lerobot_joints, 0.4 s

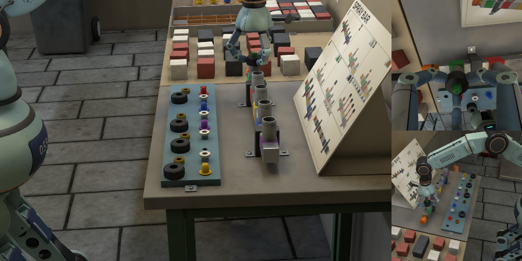R joints -18 47 63 -2 63 146, 596 203 101, 0 1 -100, -60 -80 -1, 36, tips 0 -26 132, 23 13 132, -23 13 132. Torso joints 282. Base. Camera 447 -1407 647, -1 91 -41, 100 -1 -4
{"j1.pos": -18.3, "j2.pos": 47.1, "j3.pos": 63.0, "j4.pos": -2.1, "j5.pos": 62.5, "j6.pos": 145.8, "grip.pos": 25, "thumb_x.pos": 0.0, "thumb_y.pos": -25.8, "thumb_z.pos": 132.2, "index_x.pos": 22.8, "index_y.pos": 12.8, "index_z.pos": 132.2, "middle_x.pos": -22.7, "middle_y.pos": 13.3, "middle_z.pos": 131.9, "t1.pos": 282.2, "forward.pos": 0.0, "left.pos": 0.0, "turn_left.pos": 0.0}

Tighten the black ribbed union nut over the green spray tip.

{"j1.pos": -18.4, "j2.pos": 46.9, "j3.pos": 63.3, "j4.pos": -2.2, "j5.pos": 62.3, "j6.pos": 168.1, "grip.pos": 15, "thumb_x.pos": 0.0, "thumb_y.pos": -20.8, "thumb_z.pos": 129.2, "index_x.pos": 15.8, "index_y.pos": 9.9, "index_z.pos": 128.2, "middle_x.pos": -16.7, "middle_y.pos": 10.3, "middle_z.pos": 128.9, "t1.pos": 282.2, "forward.pos": -0.2, "left.pos": -0.1, "turn_left.pos": 0.0}
